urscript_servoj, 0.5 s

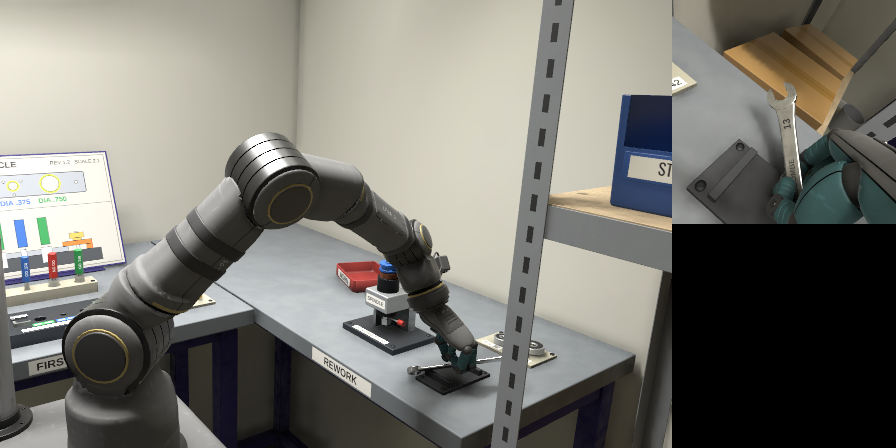R joints 42 37 48 97 -64 60 125, 543 -105 18, 21 20 -96, 5 -98 -19, 0, tips 17 42 84, 16 42 93, 6 38 53. Torso joints 527. Base. Camera -156 -685 466, 60 77 -24, 80 -60 4
servoj([0.7389, 0.6454, 0.8380, 1.6886, -1.1115, 1.0487, 2.1814])
rq_move(255)
set_thumb([0.017, 0.042, 0.084])
set_index([0.016, 0.042, 0.093])
set_middle([0.006, 0.038, 0.053])
set_torso([0.527])
set_base([0.000, 0.000, 0.0000])

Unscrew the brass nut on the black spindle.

servoj([0.7325, 0.6527, 0.8277, 1.6956, -1.1228, 1.0376, 2.1952])
set_thumb([0.018, 0.039, 0.084])
set_index([0.016, 0.043, 0.094])
set_middle([0.006, 0.039, 0.053])
set_base([0.000, 0.000, -0.0002])
